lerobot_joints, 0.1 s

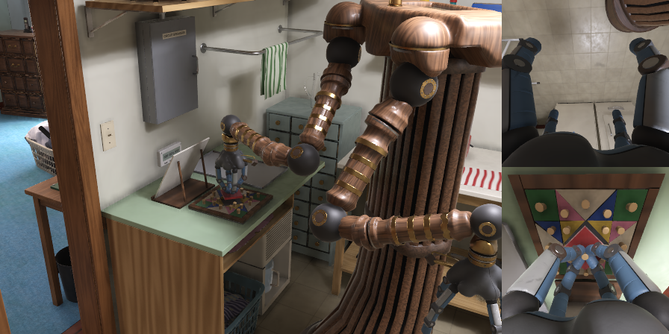R joints -55 49 109 119 -46 -95 -72, 477 -373 71, 0 -1 -100, 100 4 0, 8, tips 0 -14 180, 13 0 179, 1 14 179, -15 0 179. L joints 10 38 103 130 -41 -113 -45, 80 623 136, 0 0 -100, 0 -100 0, 195, tips 0 110 179, 110 0 179, 0 -110 179, -110 0 179. Torso joints 564. Base. Camera 823 1430 959, -21 -89 -39, -97 23 1
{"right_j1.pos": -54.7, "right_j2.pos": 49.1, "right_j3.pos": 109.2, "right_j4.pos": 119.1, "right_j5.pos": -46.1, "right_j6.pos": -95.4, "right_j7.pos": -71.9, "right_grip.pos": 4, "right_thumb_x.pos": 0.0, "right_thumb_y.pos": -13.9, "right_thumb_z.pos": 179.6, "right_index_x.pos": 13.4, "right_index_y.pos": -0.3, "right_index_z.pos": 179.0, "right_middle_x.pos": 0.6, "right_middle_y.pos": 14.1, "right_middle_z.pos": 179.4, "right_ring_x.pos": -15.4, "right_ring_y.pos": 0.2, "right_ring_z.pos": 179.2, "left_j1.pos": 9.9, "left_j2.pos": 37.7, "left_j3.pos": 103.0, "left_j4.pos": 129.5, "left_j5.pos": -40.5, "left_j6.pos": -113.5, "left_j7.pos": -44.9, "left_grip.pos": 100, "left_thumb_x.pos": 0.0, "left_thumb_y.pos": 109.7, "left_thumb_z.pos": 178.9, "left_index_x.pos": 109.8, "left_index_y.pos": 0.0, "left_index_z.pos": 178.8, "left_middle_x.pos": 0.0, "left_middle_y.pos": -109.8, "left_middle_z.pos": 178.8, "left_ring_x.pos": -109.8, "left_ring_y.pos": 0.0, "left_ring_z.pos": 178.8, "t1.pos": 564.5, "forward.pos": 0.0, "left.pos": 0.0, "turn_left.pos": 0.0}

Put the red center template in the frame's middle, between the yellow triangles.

{"right_j1.pos": -54.8, "right_j2.pos": 49.2, "right_j3.pos": 109.4, "right_j4.pos": 119.1, "right_j5.pos": -45.8, "right_j6.pos": -95.4, "right_j7.pos": -72.2, "right_grip.pos": 0, "right_thumb_x.pos": 0.0, "right_thumb_y.pos": -4.1, "right_thumb_z.pos": 174.5, "right_index_x.pos": 1.7, "right_index_y.pos": -0.3, "right_index_z.pos": 172.7, "right_middle_x.pos": -0.3, "right_middle_y.pos": 0.2, "right_middle_z.pos": 171.7, "right_ring_x.pos": -2.6, "right_ring_y.pos": 0.2, "right_ring_z.pos": 172.3, "left_j1.pos": 9.9, "left_j2.pos": 37.7, "left_j3.pos": 103.0, "left_j4.pos": 129.5, "left_j5.pos": -40.5, "left_j6.pos": -113.5, "left_j7.pos": -44.9, "left_grip.pos": 100, "left_thumb_x.pos": 0.0, "left_thumb_y.pos": 109.7, "left_thumb_z.pos": 178.9, "left_index_x.pos": 109.8, "left_index_y.pos": 0.0, "left_index_z.pos": 178.8, "left_middle_x.pos": 0.0, "left_middle_y.pos": -109.8, "left_middle_z.pos": 178.8, "left_ring_x.pos": -109.8, "left_ring_y.pos": 0.0, "left_ring_z.pos": 178.8, "t1.pos": 564.5, "forward.pos": 0.0, "left.pos": 0.0, "turn_left.pos": 0.0}
